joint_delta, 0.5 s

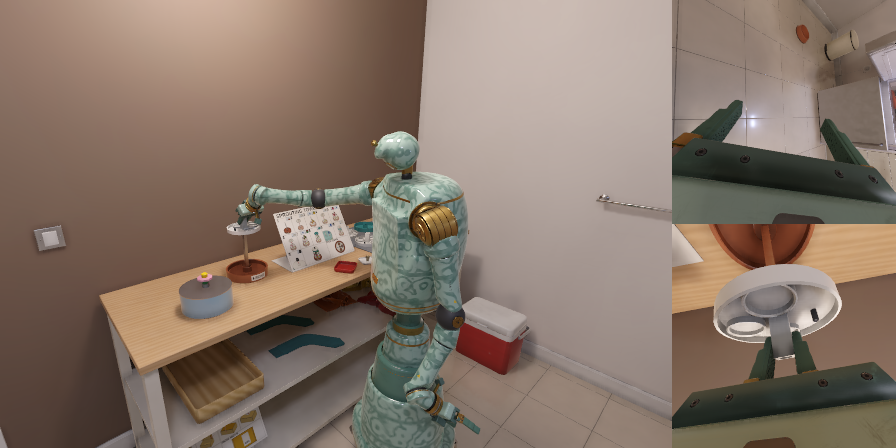R joints 75 43 -59 74 64 -114 111, 632 -467 1129, 39 -59 -70, 83 56 -1, 24. L joints -14 2 3 46 12 -93 61, -77 325 588, -75 26 -60, -18 80 57, 110. Torso joints 408. Base. Camera 555 1175 1621, -20 -93 -30, -98 21 0

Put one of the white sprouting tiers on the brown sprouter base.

R417488474467408627502476 B500500500
